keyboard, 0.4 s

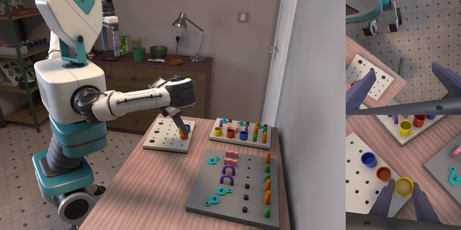R 46 644 1129, 42 89 18, 42 -1 -91, 40. L -305 341 1387, 0 100 0, -56 0 83, 128. Camera 1555, 0 45 89, 100 0 0

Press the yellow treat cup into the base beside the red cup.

R> a4 f39 w3 x10
